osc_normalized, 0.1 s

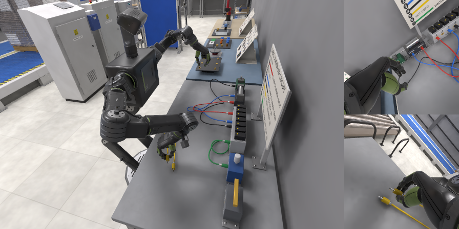R 304 -346 67, 0 0 -100, -96 -27 0, 10, tips 15 34 124, 24 59 125, 6 58 125, -10 40 60, -21 39 54. L 348 309 249, -1 0 -100, -100 -7 1, 24, tips 14 -27 124, 24 -67 125, 6 -67 126, -10 -40 66, -21 -40 59. Base. Camera 542 -861 749, -28 74 -61, 95 30 -8

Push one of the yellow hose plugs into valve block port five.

[0.093, 0.107, 0.060, 0.001, -0.002, 0.036, 1.00, 0.000, 0.000, 0.000, -0.002, -0.006, -0.003, 0.000, 0.000, 0.000, 0.000, 0.000, 0.000, -0.002, 0.006, -0.008, 0.000, 0.000, 0.000, 0.000, 0.000, 0.000, 0.50, 0.000, 0.000, 0.000, 0.000, 0.000, 0.000, 0.000, 0.000, 0.000, 0.000, 0.000, 0.000, 0.000, 0.000, 0.000, 0.000, 0.000, 0.000]
